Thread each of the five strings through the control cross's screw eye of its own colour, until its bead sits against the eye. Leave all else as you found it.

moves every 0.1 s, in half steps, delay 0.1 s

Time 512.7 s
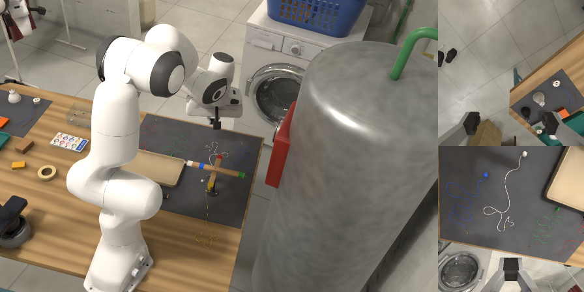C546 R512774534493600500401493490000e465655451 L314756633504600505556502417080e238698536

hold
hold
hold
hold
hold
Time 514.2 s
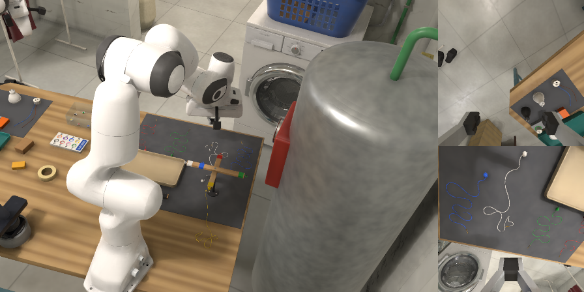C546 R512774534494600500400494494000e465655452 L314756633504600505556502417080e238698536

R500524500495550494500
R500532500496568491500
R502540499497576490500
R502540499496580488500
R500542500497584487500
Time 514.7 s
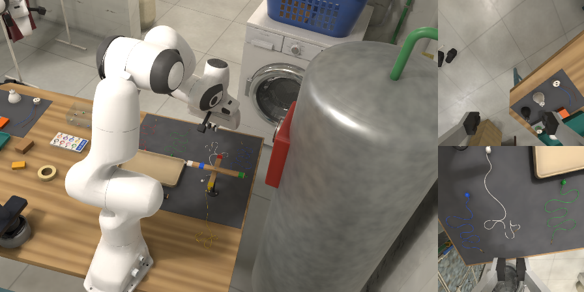C546 R512783534501600498417503555013e464658458 L314756633504600505556502417080e238698536

R500542500499588486500
R500544497502588486500
R502542499503588485500
R500542500505584484500
R500540500505580484500
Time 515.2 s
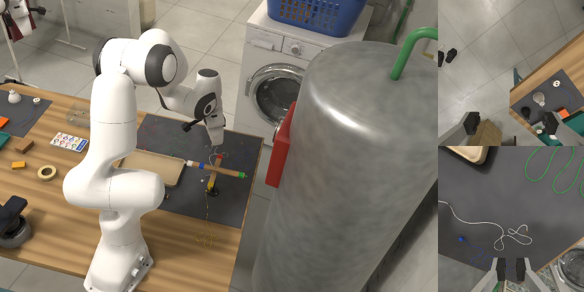C546 R513795534512599494488507599013e457665469 L314756633504600505556502417080e238698536

R500536500506576485500
R500532500507568487500
R500524500506548488500
R500514500504526492500
R500506500502510496500
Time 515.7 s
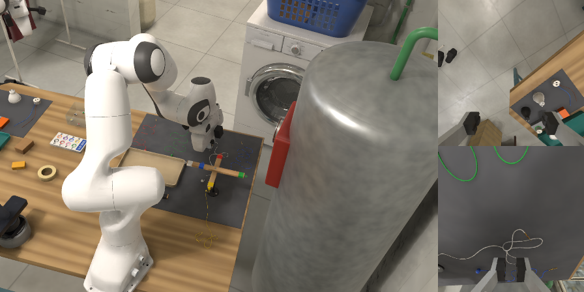C546 R513802534519598491542500591013e450672476 L314756633504600505556502417080e238698536

R500502500500502500500
hold
hold
hold
hold
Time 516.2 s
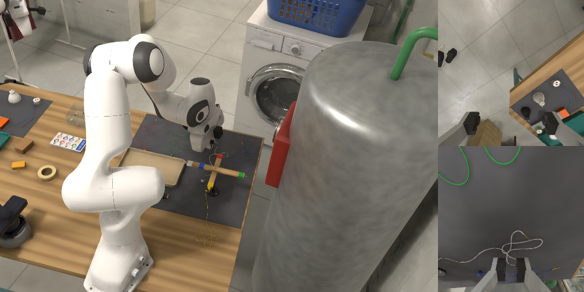C546 R513803534519598491543500590013e450672476 L314756633504600505556502417080e238698536

hold
R498502501502500506500
R494504502506500511500
R492508503508500517500
R486510505511500522500
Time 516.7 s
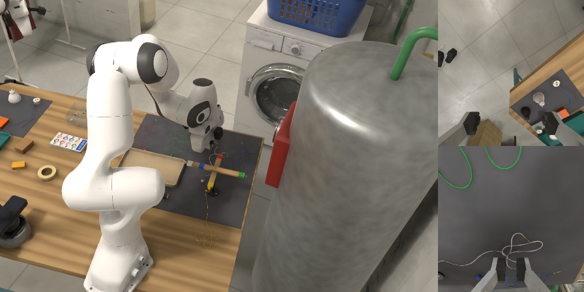C546 R511804534511599494543500590013e454671475 L314756633504600505556502417080e238698536

R491512504510502520500
R494512505507500515500
R497514502503500508500
R500512500
R500510500
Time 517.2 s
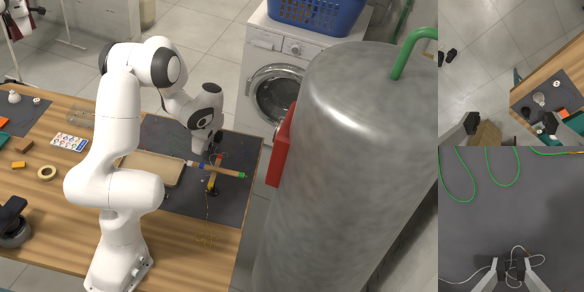C546 R510807535500600500543500590013e460672475 L314756633504600505556502417080e238698536

R500506500
hold
hold
R500500500500500500496
hold
hold
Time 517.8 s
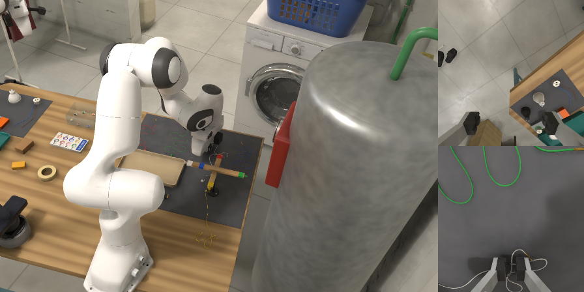C546 R510808535500600500543500590012e461672476 L314756633504600505556502417080e238698536

hold
R500500500500500500497
hold
R500500500500500500497
hold
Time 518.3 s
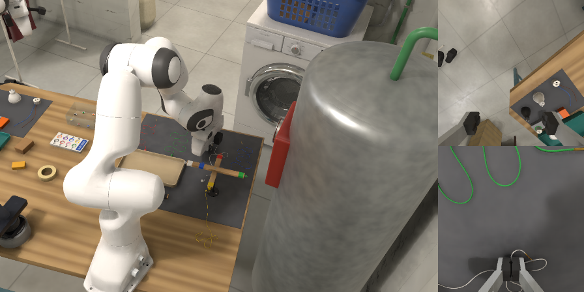C546 R510808535500600500543500590000e461672476 L314756633504600505556502417080e238698536

hold
hold
R500492500501500502500
R500482500502498503500
R500462497503492508500
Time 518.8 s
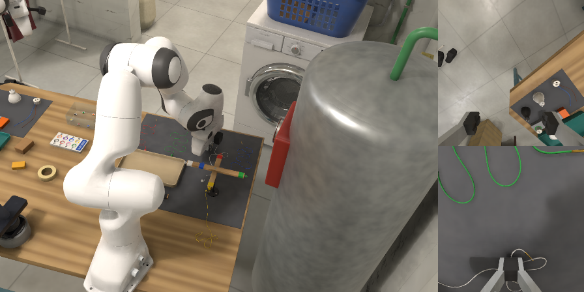C546 R510806535499600501543500590000e461671474 L314756633504600505556502417080e238698536

R500446493504486515500
R501434492507484520500
R500438490510482523500
R501452492507484520500
R501468494504490512500
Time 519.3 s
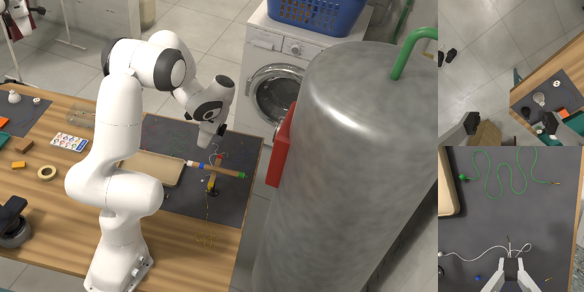C546 R510791533483598505529500596000e465662462 L314756633504600505556502417080e238698536

R500484497502496506500
L500500500
hold
hold
hold
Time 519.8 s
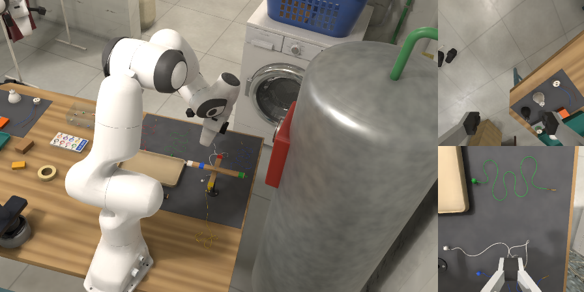C546 R510789532480598506527500596000e466661461 L314756633504600505556502417080e238698536

L500500500
hold
hold
hold
hold
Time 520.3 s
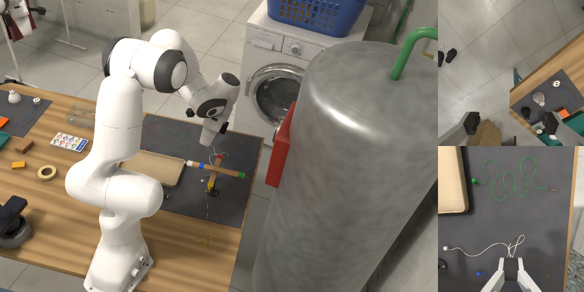C546 R510789533480598506527500596000e466661461 L314756633504600505556502417080e238698536

hold
hold
hold
hold
hold
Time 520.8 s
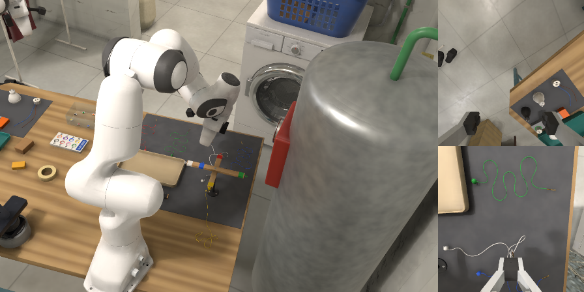C546 R510789533480598506527500596000e466661461 L314756633504600505556502417080e238698536

hold
hold
hold
hold
hold
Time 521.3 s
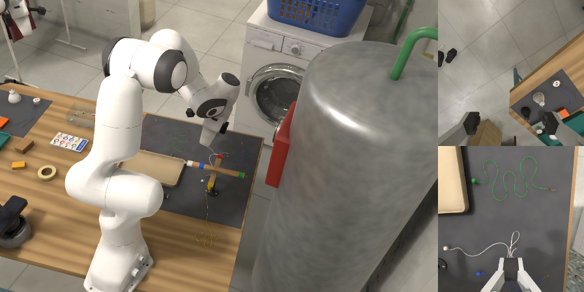C546 R510789533480598506527500596000e466661461 L314756633504600505556502417080e238698536

hold
hold
hold
hold
hold
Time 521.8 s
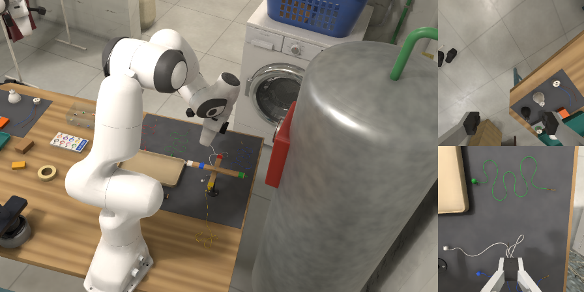C546 R510789533480598506527500596000e466661461 L314756633504600505556502417080e238698536

hold
hold
hold
hold
hold
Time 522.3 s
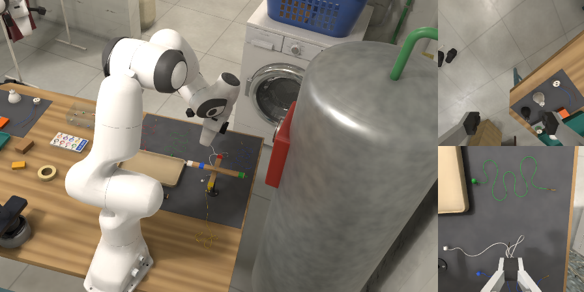C546 R510789533480598506527500596000e466661461 L314756633504600505556502417080e238698536

hold
hold
hold
hold
hold
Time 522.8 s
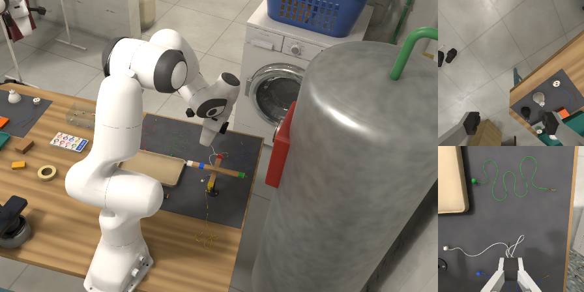C546 R510789533480598506527500596000e466661461 L314756633504600505556502417080e238698536

hold
hold
hold
hold
hold
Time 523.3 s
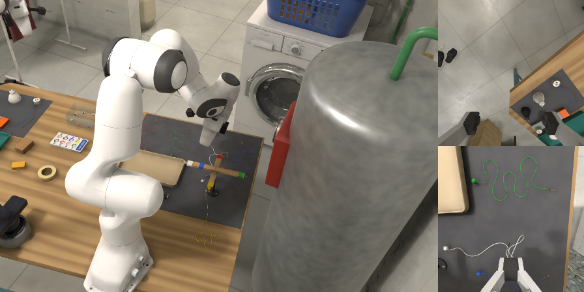C546 R510789533480598506527500596000e466661461 L314756633504600505556502417080e238698536

R502492499500494500500
R506484498498488501500
R508472494498480501500
R506464485500472503500
R501458474500470503500
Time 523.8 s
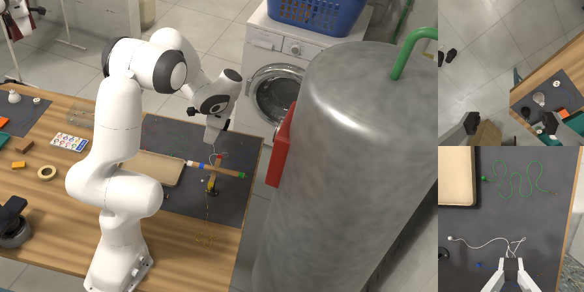C546 R511783531478598502512500599000e466658458 L314756633504600505556502417080e238698536

R495458464500470503500
R482462451500474503500
R474466439498480501500
R469472436498484501500
R467474437500486503500
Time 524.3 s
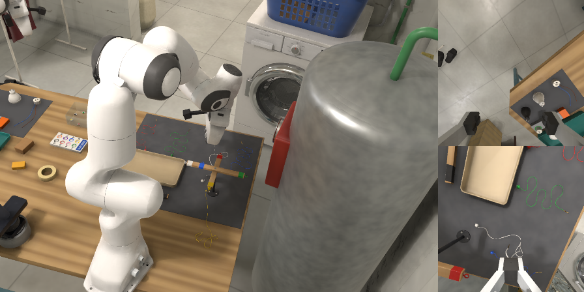C546 R506773517477597497489501599000e463651442 L314756633504600505556502417080e238698536

R466474433500486503500
R465474431498486501500
R466474433498488501500
R467476437500488503500
R472480443500488503500
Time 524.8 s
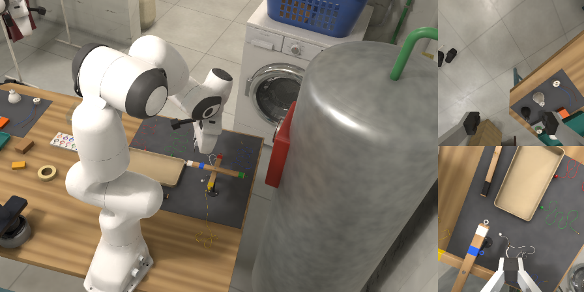C546 R497766498476597494476500597000e457646421 L314756633504600505556502417080e238698536

R477484450498490501500
R482490463498492501500
R487496477
R493502488498498501500
R499504496
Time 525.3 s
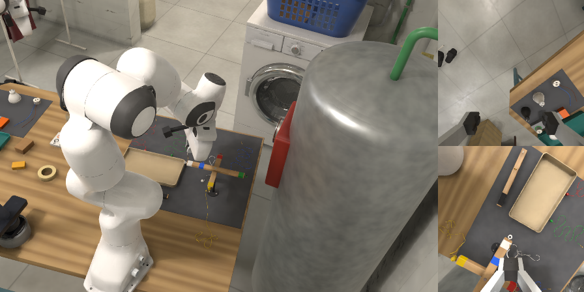C546 R493764489476597492470500595000e454645410 L314756633504600505556502417080e238698536

hold
R500502500
hold
hold
hold
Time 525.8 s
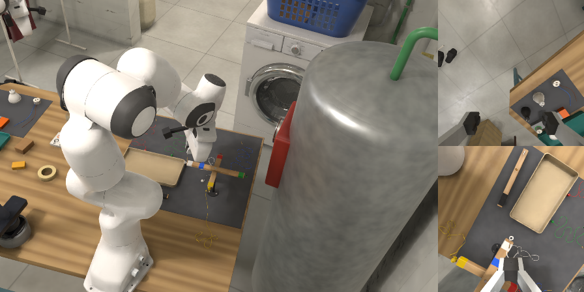C546 R493765489476597492470500595000e455645411 L314756633504600505556502417080e238698536

hold
hold
hold
hold
hold
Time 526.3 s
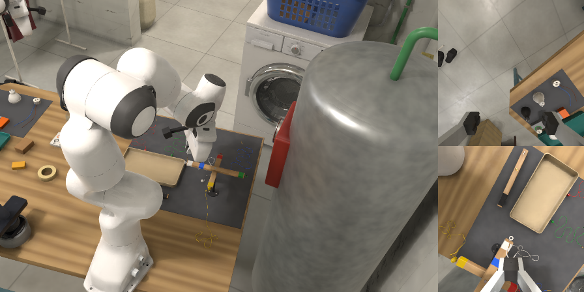C546 R493765489476597492470500595000e455645411 L314756633504600505556502417080e238698536

hold
hold
hold
hold
hold
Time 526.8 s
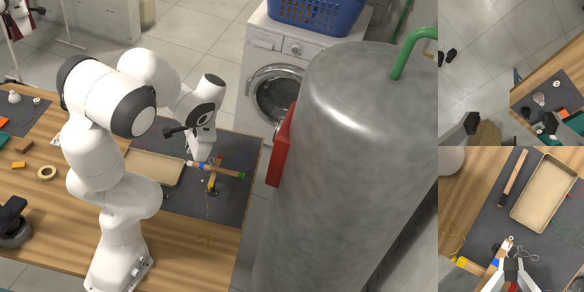C546 R493765489476597492470500595000e455645411 L314756633504600505556502417080e238698536

hold
hold
hold
hold
hold
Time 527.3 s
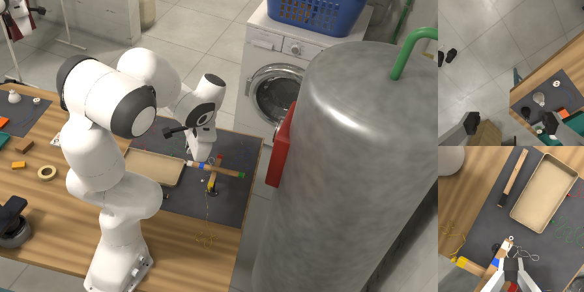C546 R493765489476597492470500595000e455645411 L314756633504600505556502417080e238698536

hold
hold
hold
R497500500
R494500499
R490500500
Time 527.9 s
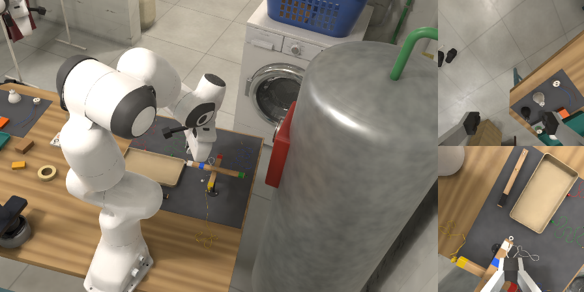C546 R492765489476597492470500595000e454645410 L314756633504600505556502417080e238698536

R488502501
R493504500
R497504500
R501504502
R504504502
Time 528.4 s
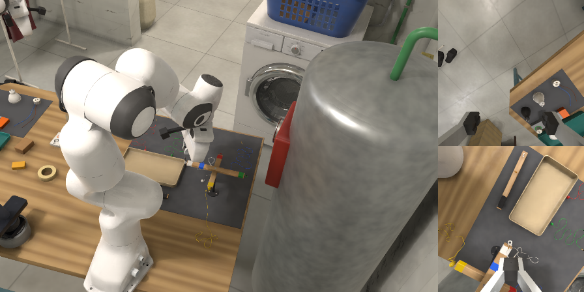C546 R491766489476597492470500595000e454645411 L314756633504600505556502417080e238698536

R504506502
R504506502
R503506500
R504504499
R504506499
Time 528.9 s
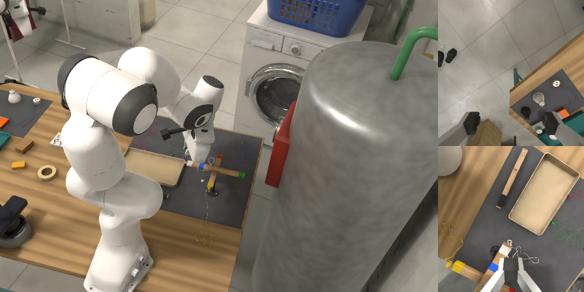C546 R492767489475597492470500595000e455645412 L314756633504600505556502417080e238698536

R504506502
R501506502
R503506500
R503506500
R503506500
